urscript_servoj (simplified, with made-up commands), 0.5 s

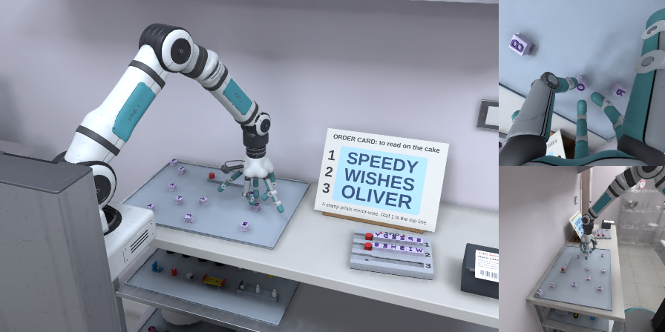R joints 21 42 97 0 42 -8, 587 -200 48, 0 0 -100, 98 -22 0, 32, tips 0 -24 146, 112 -36 130, 14 19 146, -14 19 146, -109 -35 132. Torso joints 750. Base. Camera -716 -707 860, 83 34 -45, 37 -93 -2
servoj([0.3650, 0.7248, 1.6852, 0.0020, 0.7313, -0.1455])
rq_move(203)
set_thumb([0.000, -0.024, 0.146])
set_index([0.112, -0.036, 0.130])
set_middle([0.014, 0.019, 0.146])
set_ring([-0.014, 0.019, 0.146])
set_little([-0.109, -0.035, 0.132])
set_torso([0.750])
set_base([0.000, 0.000, 0.0000])

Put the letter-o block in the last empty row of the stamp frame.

servoj([0.3645, 0.7631, 1.6790, 0.0013, 0.6997, -0.1533])
rq_move(205)
set_thumb([0.000, -0.023, 0.146])
set_index([0.113, -0.036, 0.129])
set_middle([0.013, 0.019, 0.146])
set_ring([-0.013, 0.018, 0.146])
set_little([-0.113, -0.036, 0.129])
set_base([0.000, 0.000, -0.0006])
